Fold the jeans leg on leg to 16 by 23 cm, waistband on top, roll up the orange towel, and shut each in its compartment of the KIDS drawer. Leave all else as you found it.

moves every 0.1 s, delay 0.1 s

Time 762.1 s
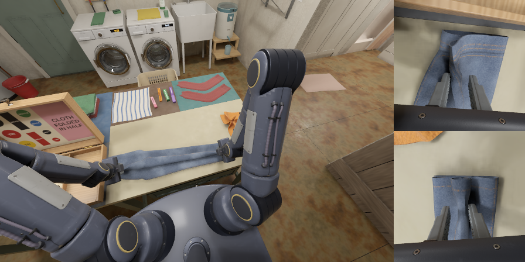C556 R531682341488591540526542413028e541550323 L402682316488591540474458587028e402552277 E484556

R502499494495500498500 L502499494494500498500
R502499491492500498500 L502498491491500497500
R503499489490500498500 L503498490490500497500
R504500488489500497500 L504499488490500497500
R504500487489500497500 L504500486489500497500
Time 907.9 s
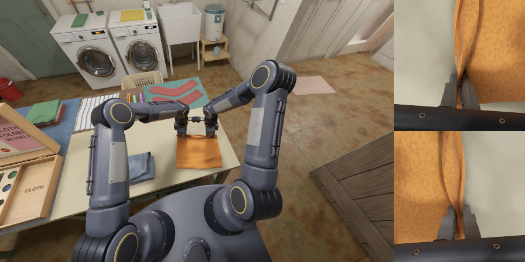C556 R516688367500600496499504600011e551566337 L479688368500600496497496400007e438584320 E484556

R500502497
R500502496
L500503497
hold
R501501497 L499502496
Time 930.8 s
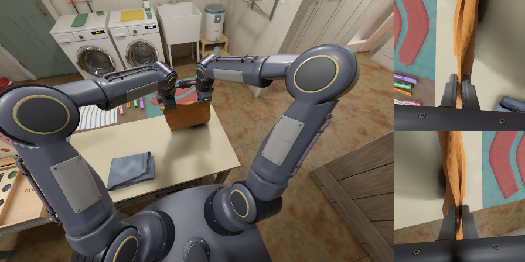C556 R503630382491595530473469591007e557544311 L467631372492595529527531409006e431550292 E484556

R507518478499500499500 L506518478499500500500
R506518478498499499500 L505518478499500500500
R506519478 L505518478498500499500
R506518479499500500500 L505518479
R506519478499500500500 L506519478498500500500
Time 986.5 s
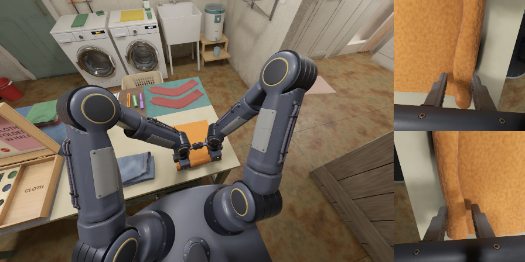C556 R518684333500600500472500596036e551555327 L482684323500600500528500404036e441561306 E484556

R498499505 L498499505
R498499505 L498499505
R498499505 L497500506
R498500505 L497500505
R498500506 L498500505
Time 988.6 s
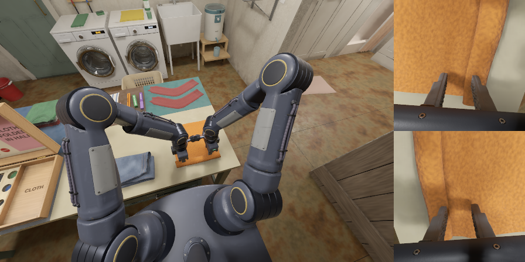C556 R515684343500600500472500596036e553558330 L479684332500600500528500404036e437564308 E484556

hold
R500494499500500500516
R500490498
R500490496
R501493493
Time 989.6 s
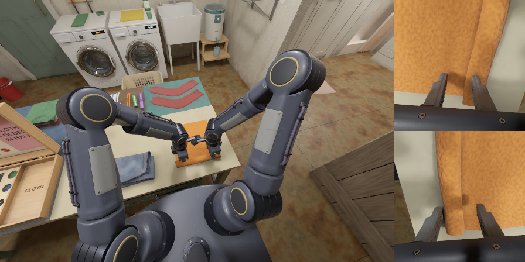C556 R517680336500600501472499596052e554553325 L479684332500600500528500404036e437564308 E484556

hold
R500500499500500500500
hold
hold
R500502499500500500492
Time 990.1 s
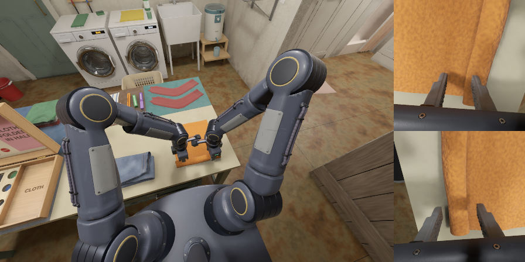C556 R517680335500600500472500596052e554553324 L479684332500600500528500404036e437564308 E484556

R500506499
R500510498
R500513497
R500511498
R500508498
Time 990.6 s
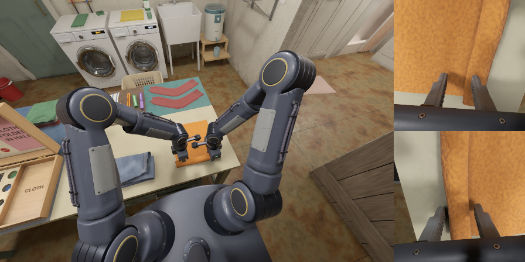C556 R517685334500600500472500596044e551555327 L479684332500600500528500404036e437564308 E484556

R501504498
R500501498
hold
hold
R500499499501500500497
R500499500
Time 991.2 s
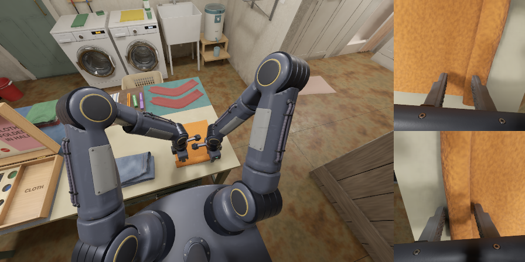C556 R517687334500600500472500596044e549556329 L479684332500600500528500404036e437564308 E484556

hold
R500500499500500500497
hold
R500500499500500500497
hold
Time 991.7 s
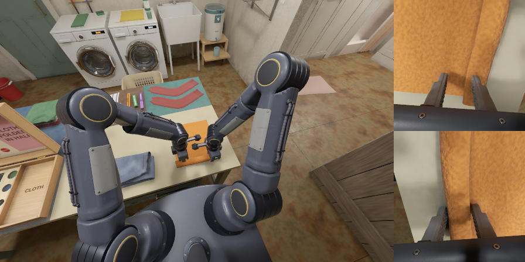C556 R518687334500600500472500596038e549556329 L479684332500600500528500404036e437564308 E484556

R499499499500500500497
hold
R500499499500500500497
hold
R500500499500500500497
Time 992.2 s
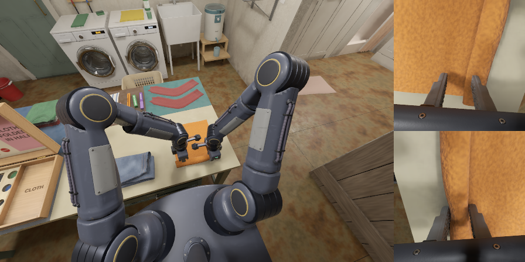C556 R518686334500600500472500596029e549556329 L479684332500600500528500404036e437564308 E484556

hold
R499499499500500500497
hold
hold
hold
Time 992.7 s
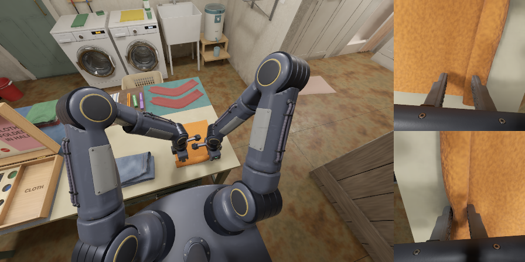C556 R517686334500600500472500596023e549556329 L479684332500600500528500404036e437564308 E484556

R500500500
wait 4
R499499500
hold
hold
hold
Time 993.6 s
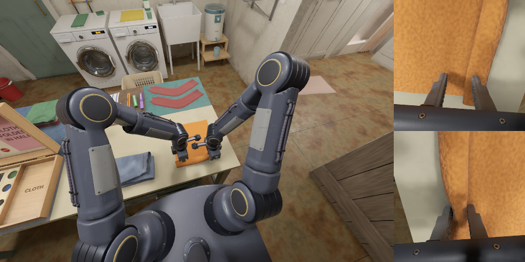C556 R517686335500600500472500596023e550557329 L479684332500600500528500404036e437564308 E484556

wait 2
L500495499501500500514
L500491499
L501490497
L501493494
R500500500 L503496489
L505498484
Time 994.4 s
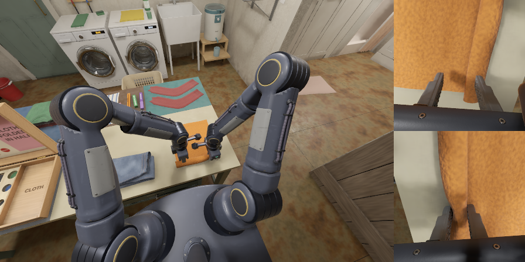C556 R517686335500600500472500596023e550557329 L480681332500600501528501404048e436562306 E484556

R500499499 L505498484e501497498
L503499486500500499500e499498499
L501500492
hold
hold
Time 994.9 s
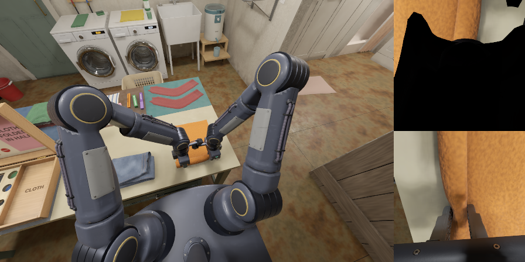C556 R517687335500600500472500596023e549557329 L482680325501600501528500404050e438560305 E484556

L500499499
hold
L500501499500500500494
L500504499
L500507499
L499510499500500501500
L499511499
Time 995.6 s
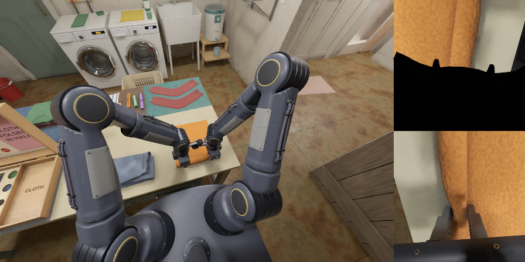C556 R517687335500600500472500596023e549557329 L482682325500600500528500404044e439561306 E484556

L500509499
L500505498
L500502498
hold
hold
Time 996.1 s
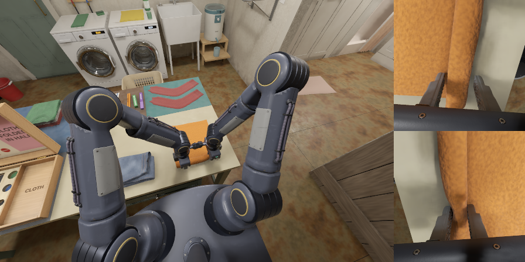C556 R517687335500600500472500596023e549557329 L482686325500600500528500404044e441563308 E484556

R499499501500500499521 L499499500
R498499503 L499499501
R498498504 L498498502
R498496505 L498497503500500499500
R498494506 L498496505
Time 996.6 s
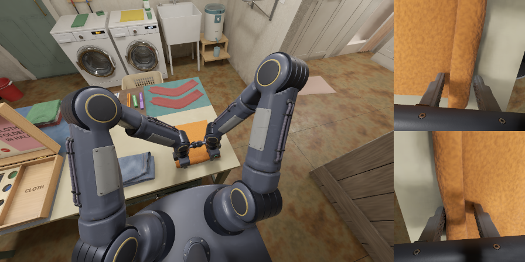C556 R517686336501600500472500596044e550557330 L481686326500600500528500404044e440563308 E484556

R498494505 L498495506
R498495505 L498496506
R498496505 L497497507
R498497506 L497498507
R497498506 L498499507
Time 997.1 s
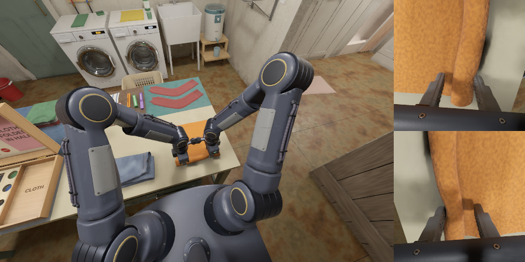C556 R516684340501600500472500596044e552557329 L480684330500600500528500404044e437563308 E484556

R497499506 L498499507
R498499506 L497499507
R498499506 L497499507
R498500506 L497500507
R497500507 L498500507
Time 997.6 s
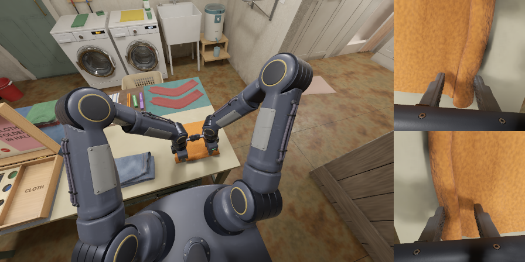C556 R515684344501600500472500596044e553558330 L479684334500600500528500404044e436565309 E484556

R497499507 L498499507
R498499506 L497499507
R498500507 L497499507500500500500
R497500507 L497499507
R497500507 L498499507
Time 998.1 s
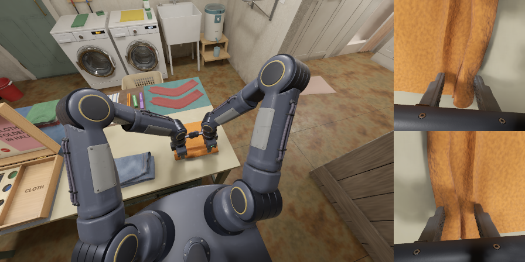C556 R513684348501600500472500596044e553559331 L478684338500600500528500404044e434566310 E484556

R498499505 L498500505
R499499503 L499500504
hold
hold
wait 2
R500496500 L499495499
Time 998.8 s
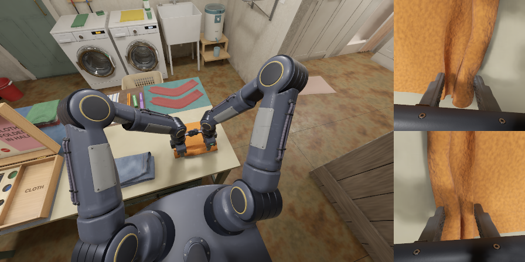C556 R513684350500600500472500596044e553560332 L477684341500600500528500404044e433568310 E484556

R500491499 L499490499
R500488499501500500500 L500487498
R500488497 L500486497
R500491497 L500490496
R501495495500500501500 L501495494
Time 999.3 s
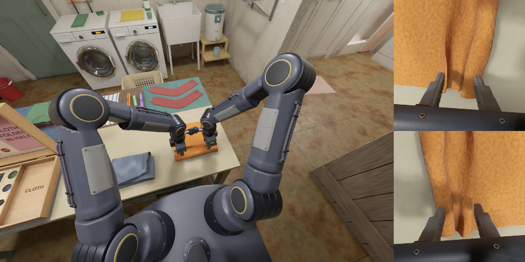C556 R513679350500600501472500596044e554558329 L477679340500600500528500404044e432565308 E484556

R502499491 L503499491
R503500487 L504500488
R503500486 L503500488
R503501488 L503500490
R502501493 L502501494
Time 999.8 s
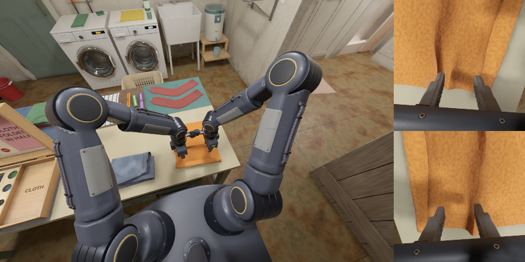C556 R514679345499600501472499596044e555556327 L479678335500600500528500404044e433563306 E484556

L500500497
R499499499
hold
hold
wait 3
R498494506500500500506 L499495506500500501506
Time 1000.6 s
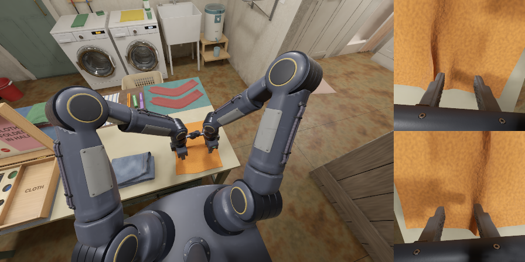C556 R515679344500600500472499596044e555555327 L479678334500600500528500404044e434562306 E484556

R496489515 L497491513
R494486524500500499500 L495488522
R492487530 L493489529
R491491535 L492492534
R491497536 L491497534
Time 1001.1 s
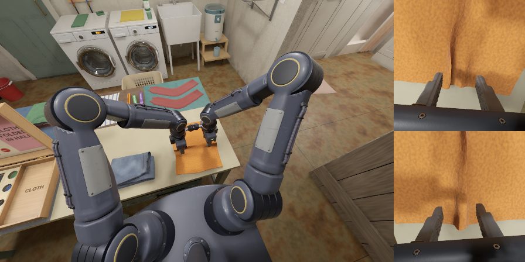C556 R512674354500600500472500596050e556556327 L477674344499600500528500404050e432564307 E484556

R491499536 L490499535
R491499535 L490500536
R490499536e495519517 L490499537
R489500537 L490499538
R490500537 L489499539
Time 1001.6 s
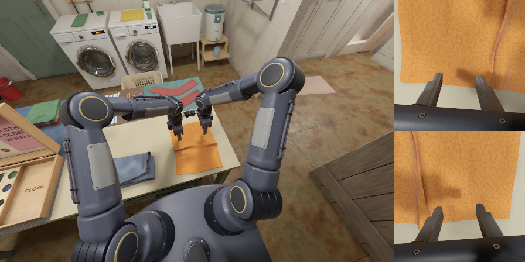C556 R507673373500600500472500596050e554564335 L472674363500600499528499404050e430572313 E484556

R490499535 L489499538
R491499530 L491499532
R493499521 L494499523
R497499510 L496499512
hold
